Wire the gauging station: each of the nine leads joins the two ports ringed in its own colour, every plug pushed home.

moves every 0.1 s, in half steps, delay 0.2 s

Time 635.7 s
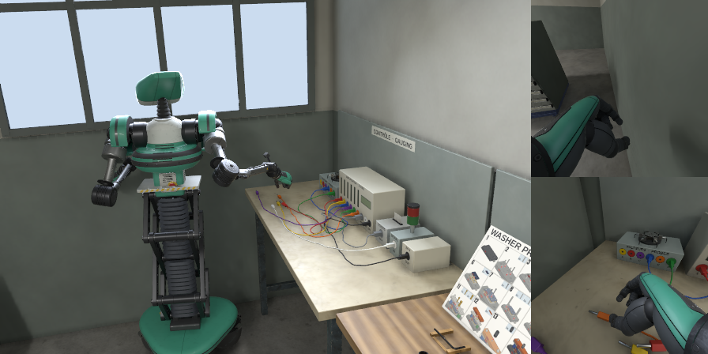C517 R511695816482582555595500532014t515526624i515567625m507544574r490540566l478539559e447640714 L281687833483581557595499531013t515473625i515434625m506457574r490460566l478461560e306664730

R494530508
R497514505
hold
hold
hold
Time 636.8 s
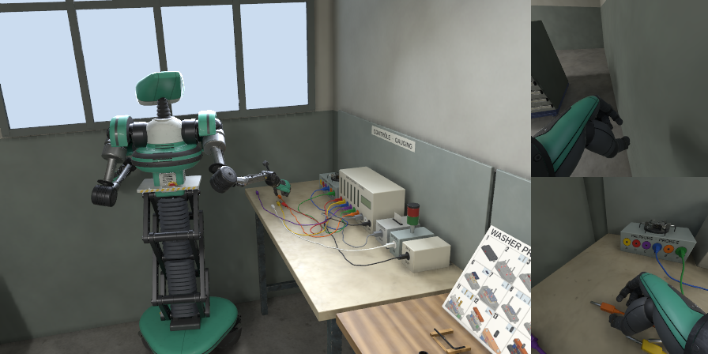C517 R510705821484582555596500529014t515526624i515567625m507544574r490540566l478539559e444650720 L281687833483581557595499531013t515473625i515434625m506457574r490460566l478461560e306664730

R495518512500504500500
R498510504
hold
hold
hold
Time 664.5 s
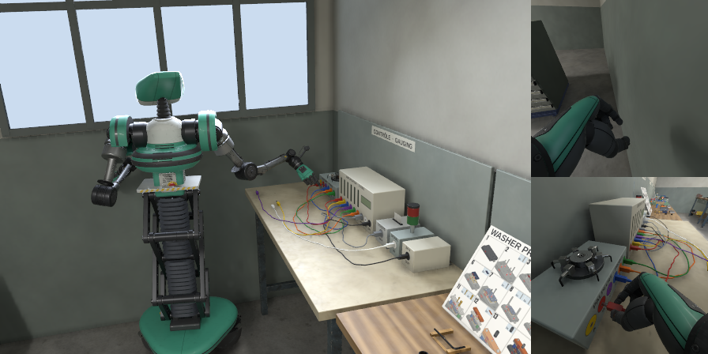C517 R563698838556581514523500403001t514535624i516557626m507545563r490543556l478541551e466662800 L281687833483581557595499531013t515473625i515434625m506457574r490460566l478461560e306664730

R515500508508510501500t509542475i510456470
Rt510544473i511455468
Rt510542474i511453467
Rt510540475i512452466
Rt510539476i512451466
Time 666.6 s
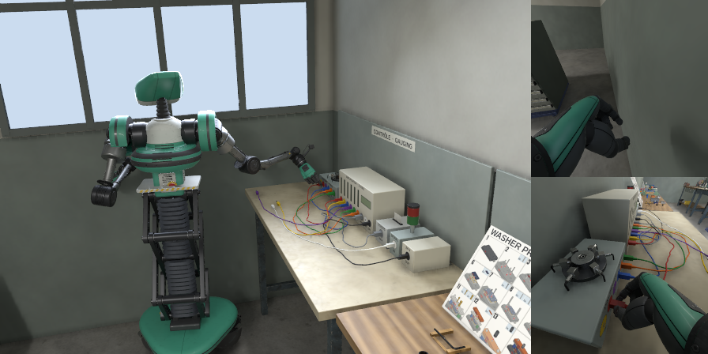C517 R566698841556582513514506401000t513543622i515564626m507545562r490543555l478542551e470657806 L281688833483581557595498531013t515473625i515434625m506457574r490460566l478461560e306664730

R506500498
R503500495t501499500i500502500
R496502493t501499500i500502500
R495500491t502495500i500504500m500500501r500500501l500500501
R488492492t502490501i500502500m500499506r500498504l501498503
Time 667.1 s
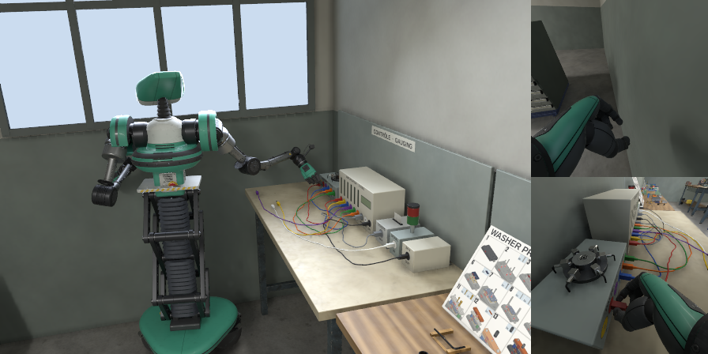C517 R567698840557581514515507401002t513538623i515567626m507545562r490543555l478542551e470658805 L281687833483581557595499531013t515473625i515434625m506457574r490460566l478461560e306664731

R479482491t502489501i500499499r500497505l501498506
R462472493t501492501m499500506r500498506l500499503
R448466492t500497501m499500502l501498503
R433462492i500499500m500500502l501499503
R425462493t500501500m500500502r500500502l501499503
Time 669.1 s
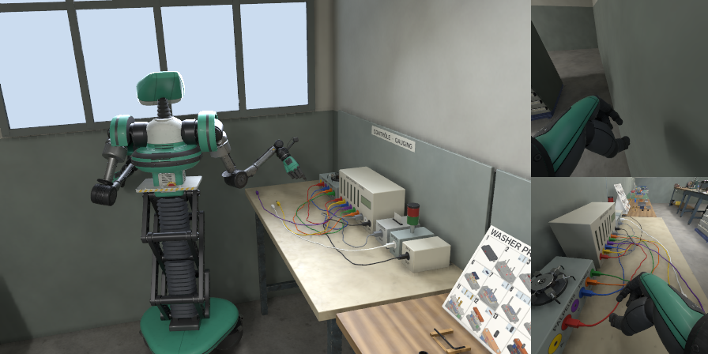C517 R545683818558581508505506400013t515527624i515567625m507543574r490540566l478539560e454670788 L289688840488581558598499522013t515473625i515434625m506457574r490460566l478461560e303664735

B487495428
B488496432
B489496441
B492497452
B494498468
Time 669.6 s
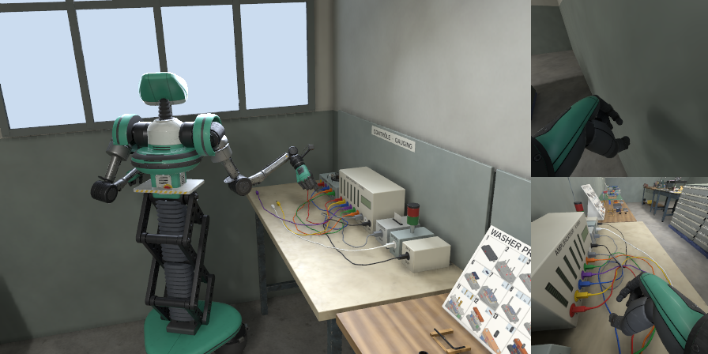C517 R555683772558581495483507402013t515527624i515567625m507543574r490540566l478539560e459670766 L310687851501581559600499499013t515473625i515434625m506457574r490460566l478461560e300664745

B497499485
hold
hold
hold
hold
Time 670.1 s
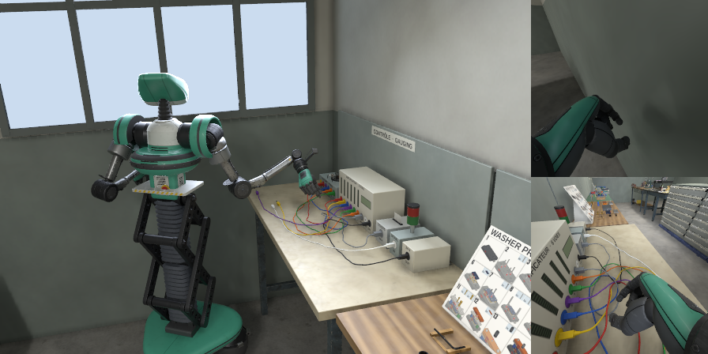C517 R555683756558581491475507403013t515527624i515567625m507543574r490540566l478539560e459670755 L317687854506581559600499492013t515473625i515434625m506457574r490460566l478461560e299664750

hold
R485502507500496500500t500499500
R472504516500488500500
R465506520499476498500
R465504520499468498500
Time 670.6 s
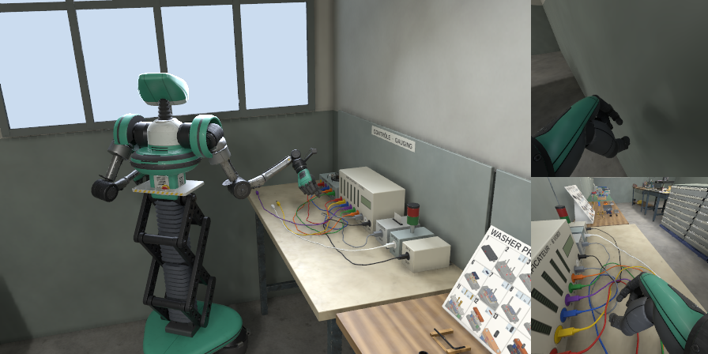C517 R553684758558581493479507403013t515527624i515567625m507543574r490540566l478539560e457671755 L317687854506581559600499492013t515473625i515434625m506457574r490460566l478461560e299664750

R465504517499464498500
R468504515499462498500
R471506512499462498500
R472506514499462498500e460508447
R472504516499462498500e469504434
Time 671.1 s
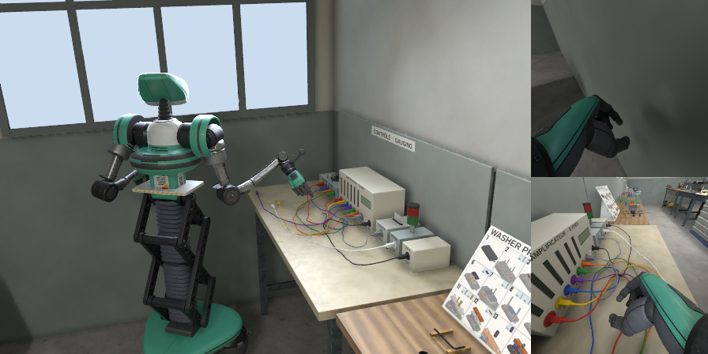C517 R544685763558581510510505401014t515526624i515567625m507543574r490540566l478539560e443676745 L317687854506581559600499492013t515473625i515434625m506457574r490460566l478461560e299664750

R471504515499462498500e479498423
R471506515500462500500e486490417
R471506515500462500500e489484414
R472504516500462500500e495478415
R473506515499462498500e499474416
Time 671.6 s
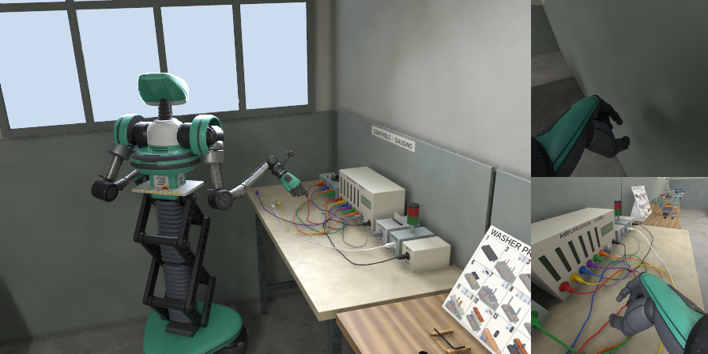C517 R536686768552580528543504410014t515526624i515567625m507543574r490540566l478539560e438675726 L317687854506581559600499492013t515473625i515434625m506457574r490460566l478461560e299664750

R473504515499462498500e503468415
R473506515499462498500e504462420
R472504516500462500500e499462432
R472504516500462500500e491466444
R473504515500462500500e489470451
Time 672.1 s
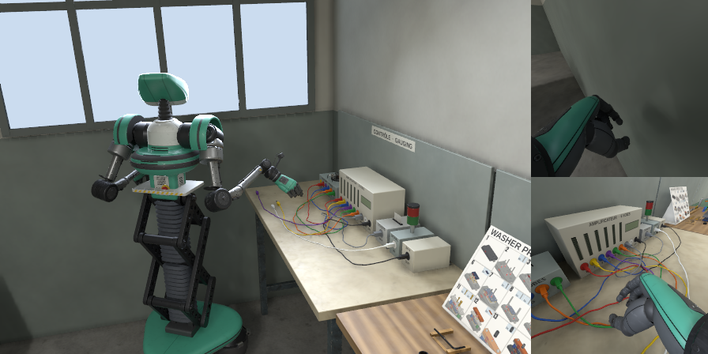C517 R529688773541580543570502429014t515526624i515567625m507543574r490540566l478539560e438666705 L317687854506581559600499492013t515473625i515434625m506457574r490460566l478461560e299664750

R475504517499462498500e492468454
R475504517499462498500e496466456
R473504518499462498500
R475506517500462500500e495472467
R475504517500462500500
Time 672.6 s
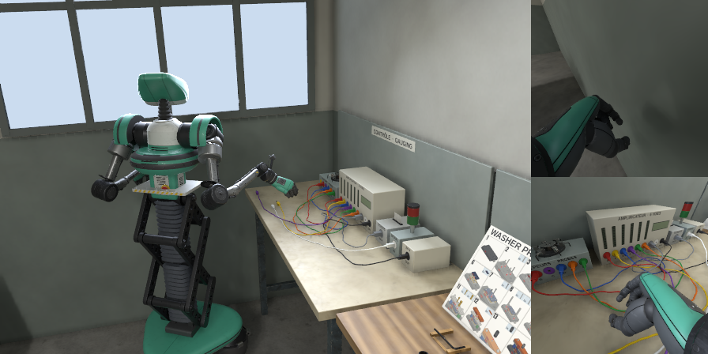C517 R521689778525581553590501457014t515526624i515567625m507543574r490540566l478539560e436658694 L317687854506581559600499492013t515473625i515434625m506457574r490460566l478461560e299664750

R475504517499462498500
R476506518499462498500
R477508520500462500500
R477510520500462500500
R474514522499462498500e518476484
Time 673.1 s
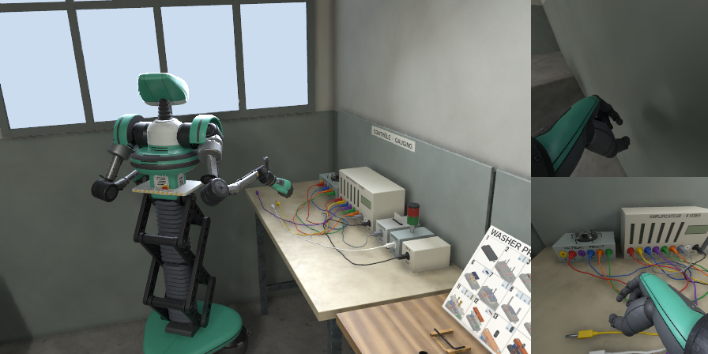C517 R514691783506581558599500490014t515526624i515567625m507543574r490540566l478539560e440649686 L317687854506581559600499492013t515473625i515434625m506457574r490460566l478461560e299664750

R473520524500466497500e509492495
R474530528502476499500e498514510
R474540528500486500500e494524518
R484536524e493524519
R493530514e496518514
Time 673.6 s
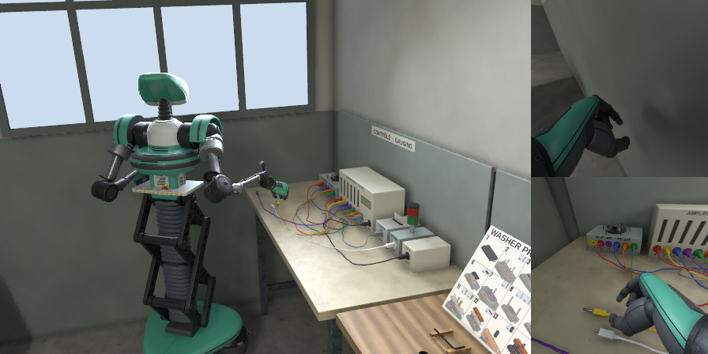C517 R508696788492582557599499514014t515526624i515567625m507543574r490540566l478539560e442647684 L317687854506581559600499492013t515473625i515434625m506457574r490460566l478461560e299664750

R500516506500500500500e498510507
Re500504503
hold
hold
R502506511500498500500
R504516523500494500500
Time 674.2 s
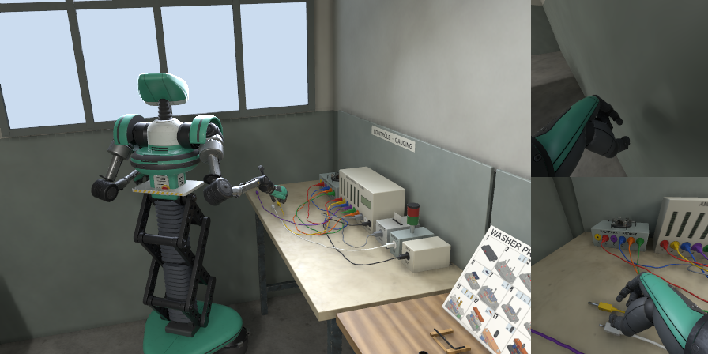C517 R506702791492582557599499516014t515526624i515567625m507543574r490540566l478539560e441651688 L317687854506581559600499492013t515473625i515434625m506457574r490460566l478461560e299664750

R505526530500492500500
R504530529500494500500
R501526520500496500500
R499518511
hold
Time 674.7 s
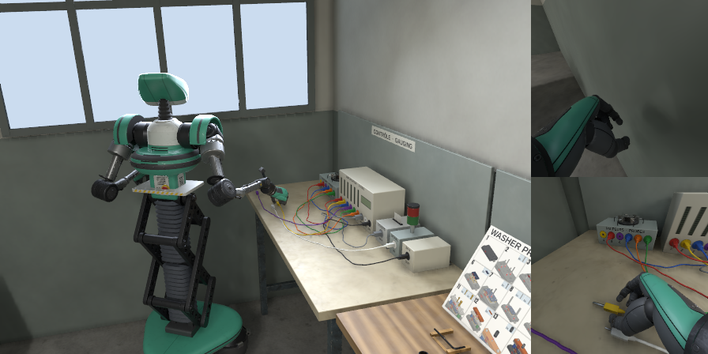C517 R507707797489582557598499520014t515526624i515567625m507543574r490540566l478539560e446655692 L317687854506581559600499492013t515473625i515434625m506457574r490460566l478461560e299664750

R500502503
hold
R500500500
Rt500503500i500497500
Rt500505500i500495500
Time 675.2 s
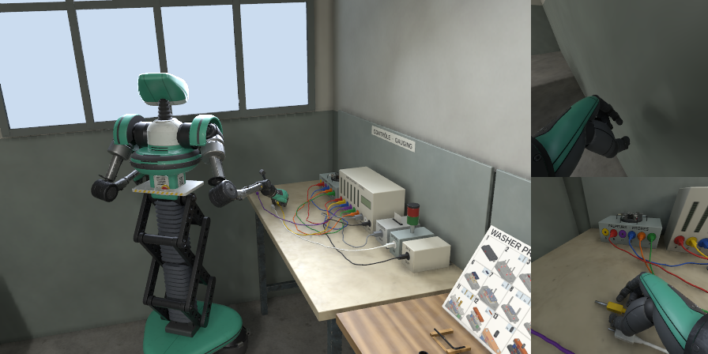C517 R507709798489582556598499521014t515526624i515567625m507543574r490540566l478539560e446655693 L317687854506581559600499492013t515473625i515434625m506457574r490460566l478461560e299664750

Rt500505500i501495500
Rt500504500i501495500
Rt500504500i501495500
Rt500504500i500495500
Rt500502500
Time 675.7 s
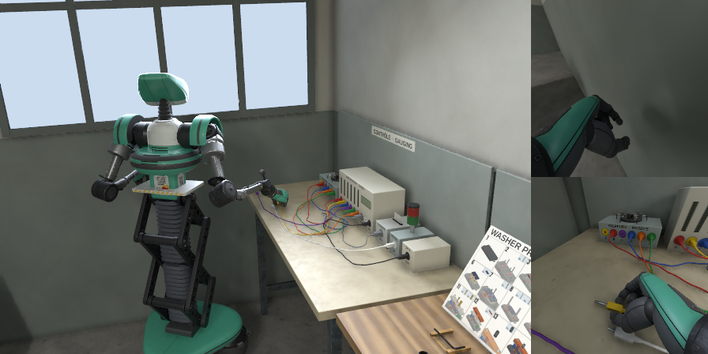C517 R507709798489582556598499521004t515532624i516560626m507543574r490540566l478539560e446655693 L317687854506581559600499492013t515473625i515434625m506457574r490460566l478461560e299664750

Rt500509497i501491497m500500499r500500499l501500499
Rt501518493i503482492m500500497r500500497l501500497
Rt503525489i505476488
Rt503524490m500500497r500500497l501500497
Rt503524490i505476489m500500497r500500497l501501497
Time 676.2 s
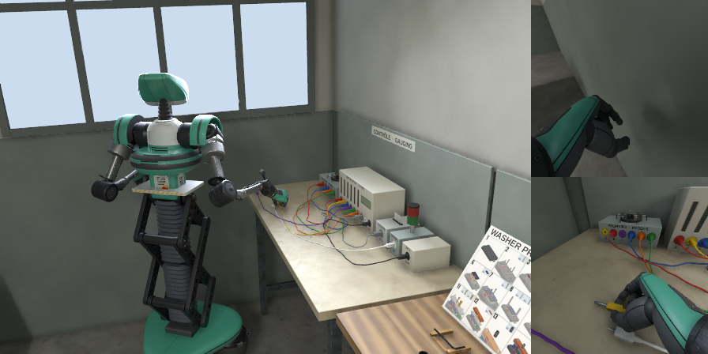C517 R507709798489582556598499521001t515534624i516557625m507543572r490540564l479539557e446655693 L317687854506581559600499492013t515473625i515434625m506457574r490460566l478461560e299664750

Rm500500497
Rm500500497r500500497l500500498
Rm500500497r500501497l500500498
R500498500
R500486500m500500497r500501498l500501498
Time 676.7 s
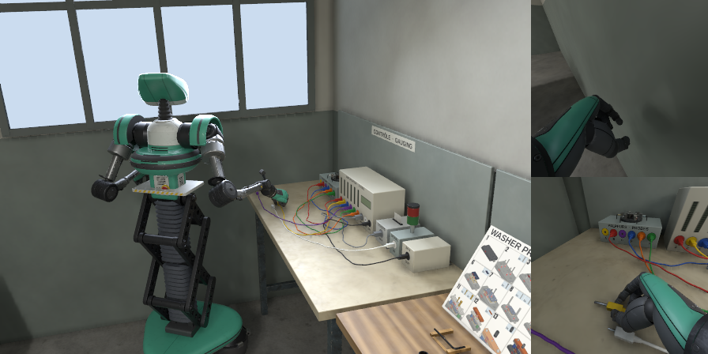C517 R507709798489582556598499521001t515535624i516558625m507544567r490540559l479540554e446655693 L317687854506581559600499492013t515473625i515434625m506457574r490460566l478461560e299664750

R501470502500502500500
R504452507500506500500
R506444510500514500500m500501498r500501499l500501499
R510450515500522500500
R510464518500530500500e473542542
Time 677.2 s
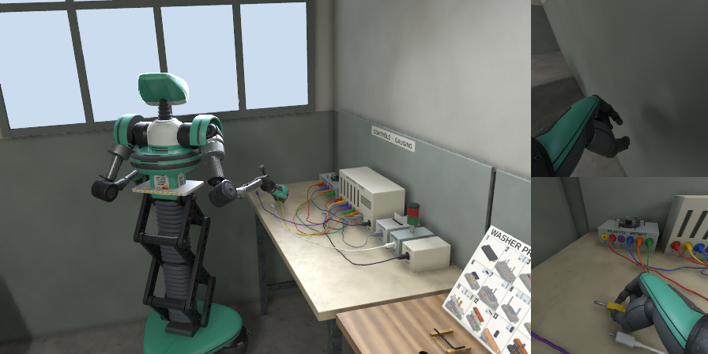C517 R508700799491582557599499516001t515535624i516558625m507544564r490541557l478541552e445656693 L317687854506581559600499492013t515473625i515434625m506457574r490460566l478461560e299664750

R513472521500534500500r499501499
R515476524500534500500
R517480525500526500500
R515484524500516500500
R510492515
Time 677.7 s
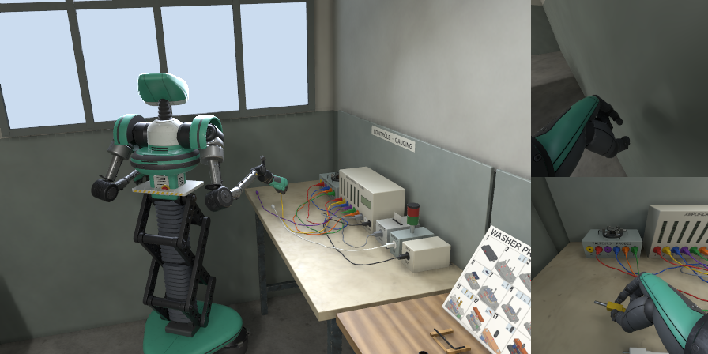C517 R512693804507581558599499489001t515535624i516558625m507545563r490542556l478541551e440667707 L317687854506581559600499492013t515473625i515434625m506457574r490460566l478461560e299664750

R505498506499502498500
hold
hold
R499500498
R499500493500502500500 B501500502
R500500484 B503499505
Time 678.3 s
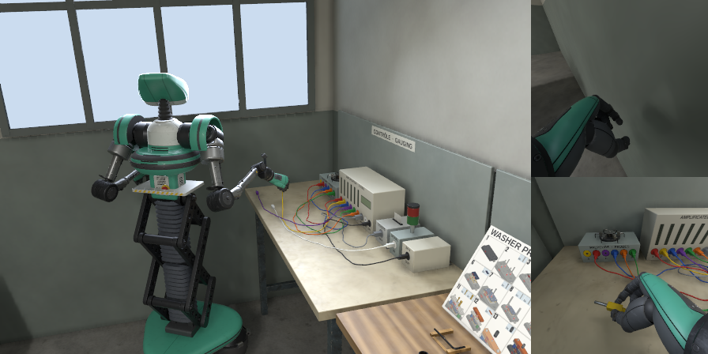C517 R513692806509582557599499486001t515535624i516558625m507545563r490542556l478541551e440669710 L317687854506581559600499492013t515473625i515434625m506457574r490460566l478461560e299664750

R499500474500504500500 B505498509
R500500466500506500500 B507497512
R499500459500506503500 B509497515
R498500452498506501500e477480464 B511497518
R498500446500508500500e472476461 B512496520
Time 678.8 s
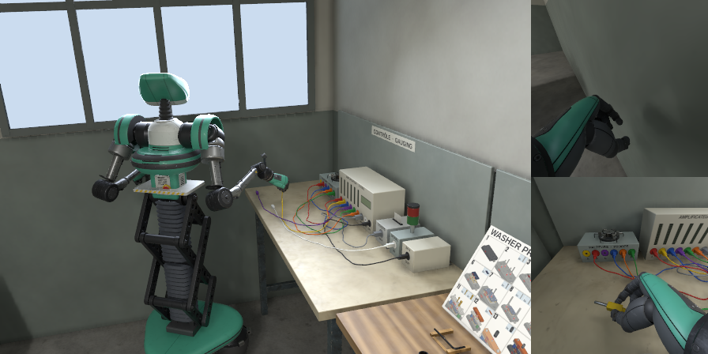C517 R513692806510582557599499485001t515535624i516558625m507545563r490542556l478541551e439667710 L316687854505581559600499494013t515473625i515434625m506457574r490460566l478461560e301664750

R499500440500510500500e464474462 B512496522
R496500437500510500500e460474463 B513496523
R496500435500510500500 B513496523
R496500437500508500500 B513496522
R497498442500508500500 B512496522
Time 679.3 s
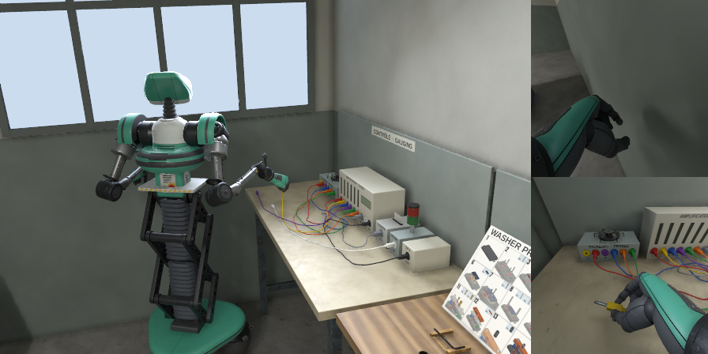C517 R513692806509582557599499485001t515535624i516558625m507545563r490542556l478541551e438660710 L312687854500581559600499502013t515473625i515434625m506457574r490460566l478461560e306664749

R498498446500508500500 B512496520
R498498452500508500500 B510496518
R499500456500506500500e475474477 B509497515
R497500466500504500500e481476482 B507498513
R498500476500504500500e487484488 B505498509
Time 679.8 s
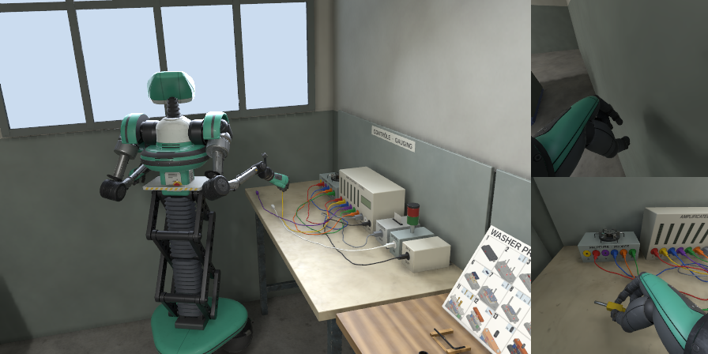C517 R514692806509582557599499485001t515535624i516558625m507545563r490542556l478541551e436653711 L309687854496581559600499509013t515473625i515434625m506457574r490460566l478461560e311664749

R500498487 B503499505
hold
hold
hold
R510496512500504500500
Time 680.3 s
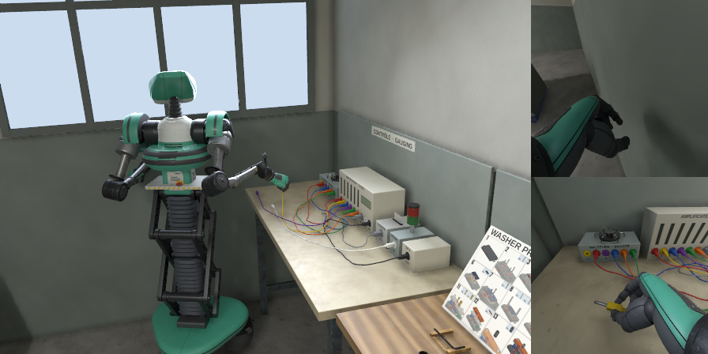C517 R514692807509582557599499486001t515535624i516558625m507545563r490542556l478541551e436650712 L308687854494581559599499511013t515473625i515434625m506457574r490460566l478461560e312664749

R519494526500508500500
R527494537500520500500e531548545
R528492542500530500500e541554557
R529490543500536500500e548554564
R528490542500538500500e552550569
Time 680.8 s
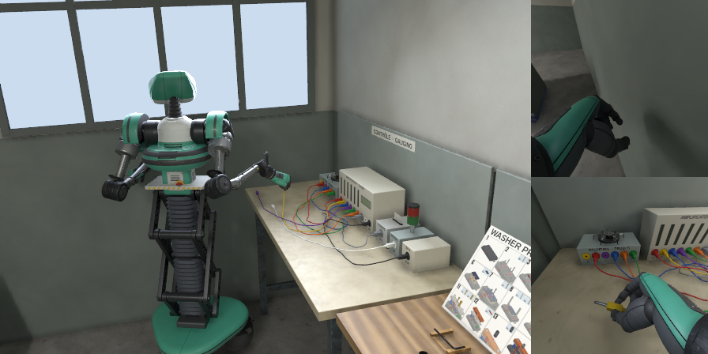C517 R517691811513582556598500479001t515535624i516558625m507545563r490542556l478541551e440656717 L308687854494581559599499511013t515473625i515434625m506457574r490460566l478461560e312664749

R525490542499538498500e556542574
R525492542497538500500e560534575
R527492540498538501500e561528580
R528492542500538500500e547526589
R528492542500538500500e533526596
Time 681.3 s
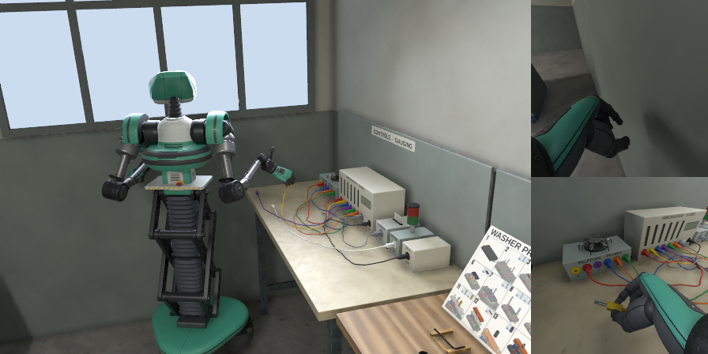C517 R526688822533582548583499445001t515535624i516558625m507545563r490542556l478541551e456669739 L308687854494581559599499511013t515473625i515434625m506457574r490460566l478461560e312664749

R527490543500538500500
R528490542500536500500
R528492542500536500500
R530496540500538500500
R531498539500538500500e510492603
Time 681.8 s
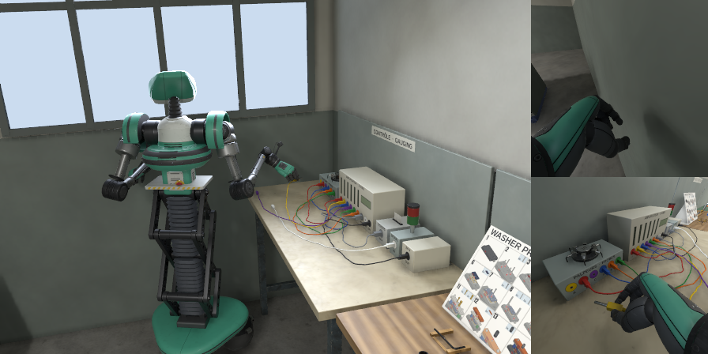C517 R534686833547581535560499420001t515535624i516558625m507545563r490542556l478541551e463674765 L308687854494581559599499511013t515473625i515434625m506457574r490460566l478461560e312664749

R533504538500538500500e502488604
R533510538500536500500e506480598
R540520537500534500500e510472592
R547530533500530500500e508466586
R545542525500518500500e508472562
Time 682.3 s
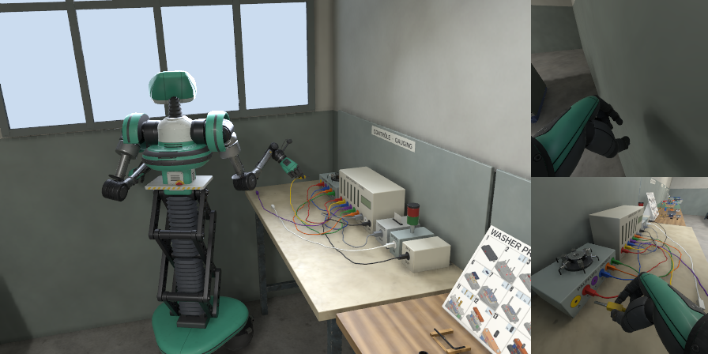C517 R541687841555581519533499406001t515535624i516558625m507545563r490542556l478541551e465671786 L308688854494581559599499511013t515473625i515434625m506457574r490460566l478461560e312664749

R538544517
R529538506
R521526503
hold
hold
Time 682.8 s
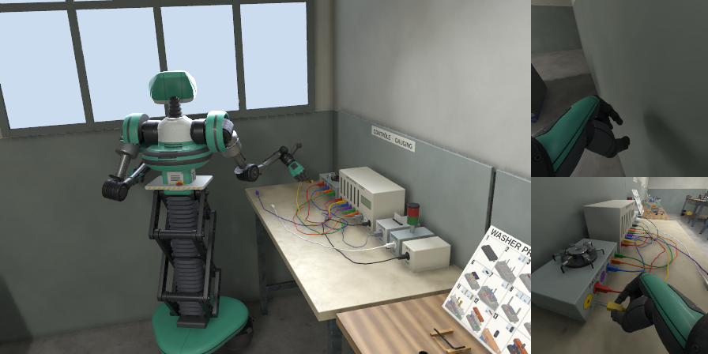C517 R552697847557581511520499402001t515535624i516558625m507545563r490542556l478541551e468664800 L308687854494581559599499511013t515473625i515434625m506457574r490460566l478461560e312664749

R500500500
hold
R500500500500502503500
R501500502498510510500
R505502503494516518500
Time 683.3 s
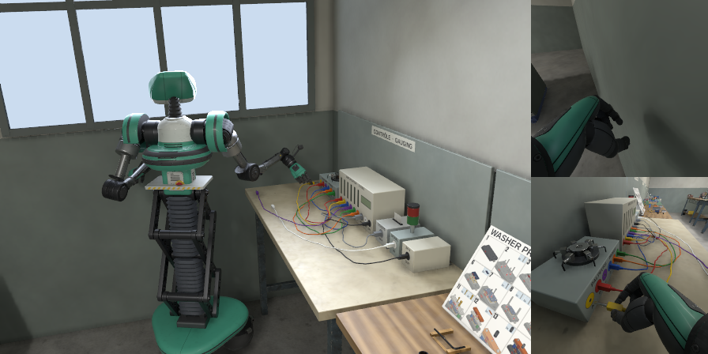C517 R553698847557581511520499402001t515535624i516558625m507545563r490542556l478541551e469664800 L308687854494581559599499511013t515473625i515434625m506457574r490460566l478461560e312664749

R508502503491520523500
R507500502491520523500
R504500502495514515500
R500498500
hold
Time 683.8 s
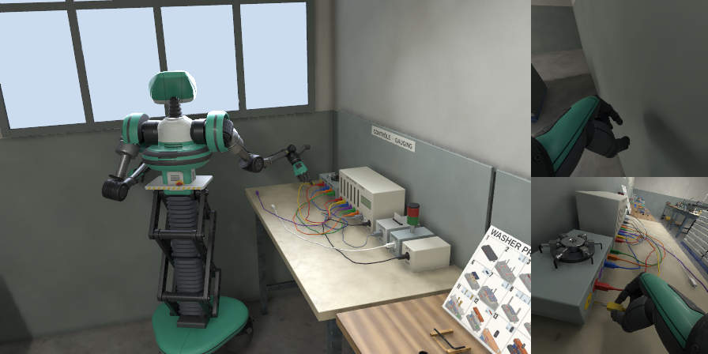C517 R554699847543590498505496400001t515535624i516558625m507545563r490542556l478541551e475654811 L308687855494581559599499511013t515473625i515434625m506457574r490460566l478461560e312664749

hold
R501500502
R504500502
R507500502500502500500
R508498501
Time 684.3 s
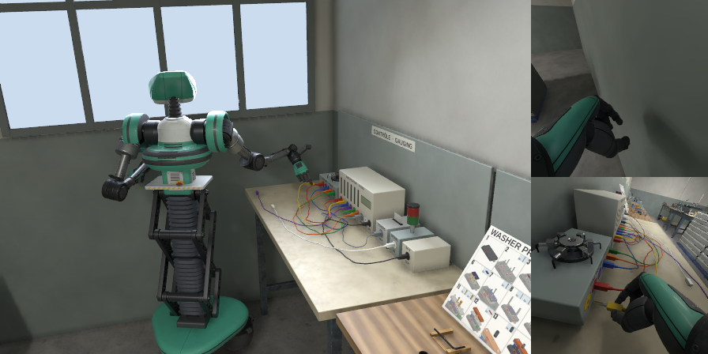C517 R554699847543590498505496400001t515535624i516558625m507545563r490542556l478541551e476653811 L308687854494581559599499511013t515473625i515434625m506457574r490460566l478461560e312664749

R510498502
R510498502
R510500502
R510500502
hold
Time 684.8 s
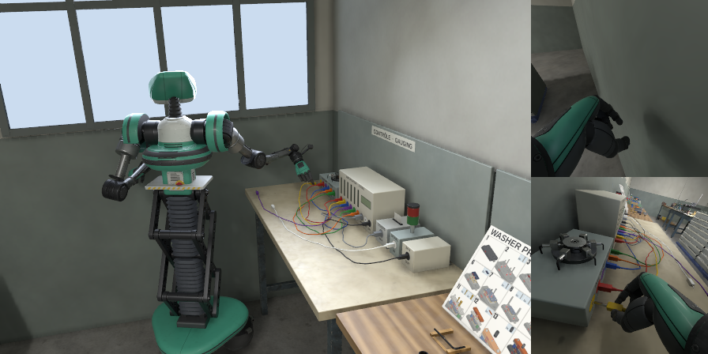C517 R557699847543590498504495400001t515535624i516558625m507545563r490542556l478541551e478650812 L308687854494581559599499511013t515473625i515434625m506457574r490460566l478461560e312664749

hold
hold
R502500499
R496500498
R490502498
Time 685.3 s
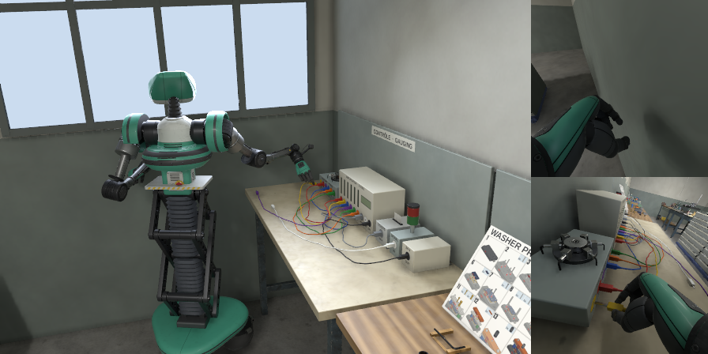C517 R557699847543590498504495400001t514535624i516558625m507545563r490542556l478541551e478650813 L308687854494581559599499511013t515473625i515434625m506457574r490460566l478461560e312664749

R487502498
R490500498
hold
hold
hold
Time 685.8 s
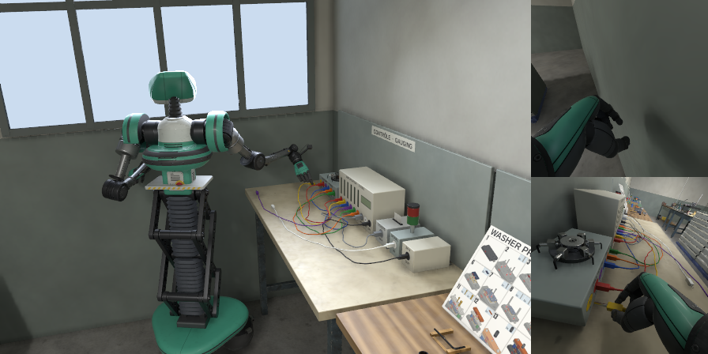C517 R555699847543590498504496400001t515535624i516558625m507545563r490542556l478541551e476652811 L308687854494581559599499511013t515473625i515434625m506457574r490460566l478461560e312664749

R502502499500498500500
R503504497t505523491r500501500
hold
R503500500
R507500502
R510500502
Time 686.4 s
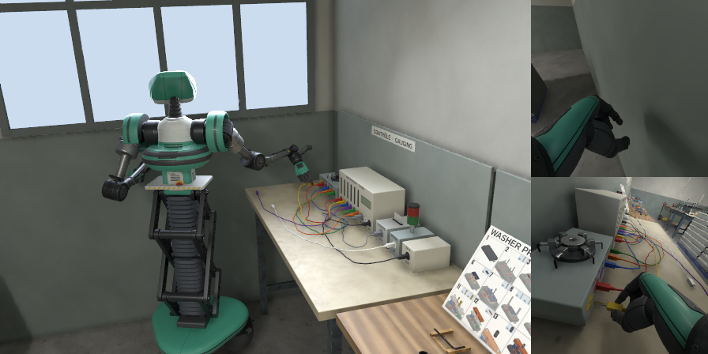C517 R555700847543590498505496400001t516535624i516558625m507545563r490543556l478541551e476653811 L308687854494581559599499511013t515473625i515434625m506457574r490460566l478461560e312664749

R510500502
R510498502
R507498502
hold
R504500502
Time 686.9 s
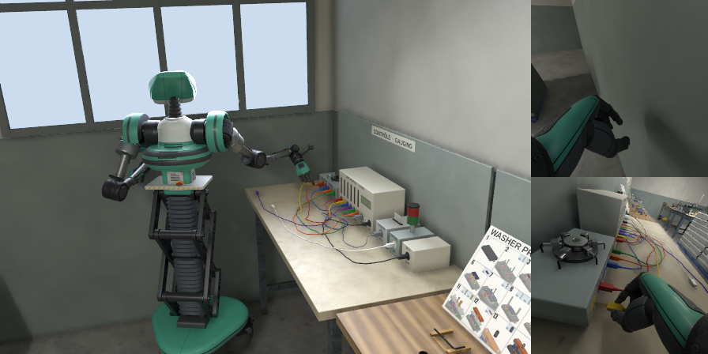C517 R557700847543590498505495400001t515535624i516558625m507545563r490543556l478541551e478650812 L308687854494581559599499511013t515473625i515434625m506457574r490460566l478461560e312664749

hold
hold
R500500500502498499500
R496500498
R493500498
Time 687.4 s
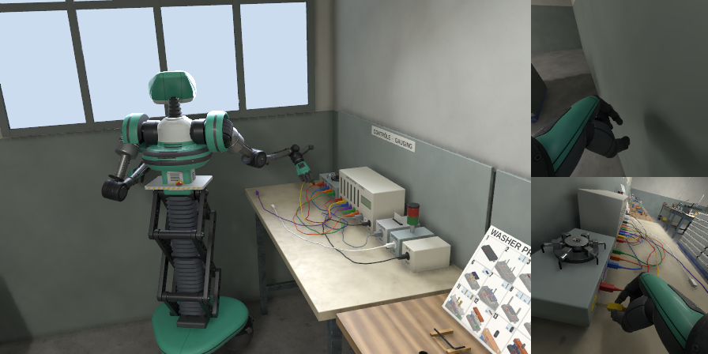C517 R557699847543590498505496400001t515535624i516558625m507545563r490543556l478541551e478651812 L308687854494581559599499511013t515473625i515434625m506457574r490460566l478461560e312664749

R490500498
R490500498
R490500498
hold
hold
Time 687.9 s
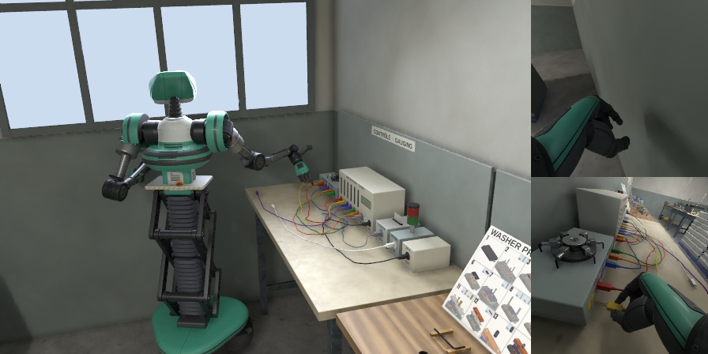C517 R555700847543590499506496400001t516535624i516558625m507545563r490543556l478541551e476653811 L308687854494581559599499511013t515473625i515434625m506457574r490460566l478461560e312664749

R500498500
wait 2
R500492503500502500500
R500486506
R502488506
R504496505
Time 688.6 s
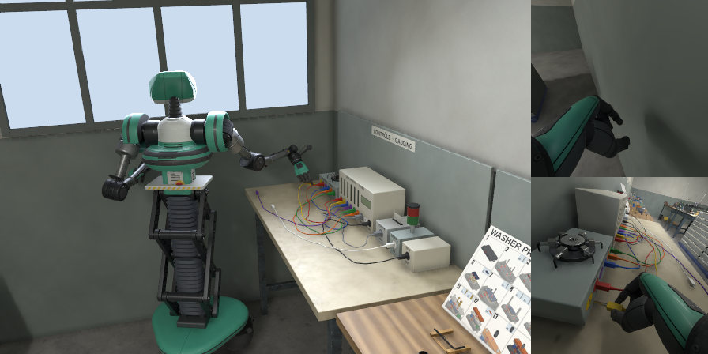C517 R555699847543590499505496400001t516535624i516558625m507545563r490543556l478541551e476653811 L308687854494581559599499511013t515473625i515434625m506457574r490460566l478461560e312664749

R507498502
R508498501
R510500502
R510500502
hold
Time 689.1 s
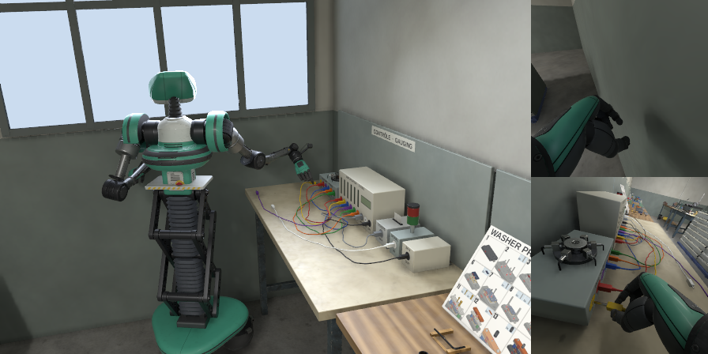C517 R556698848543590499505496400001t515535624i516558625m507545563r490543556l478541551e477651812 L308687854494581559599499511013t515473625i515434625m506457574r490460566l478461560e312664749

R507500502
hold
hold
R503502500
R499502498
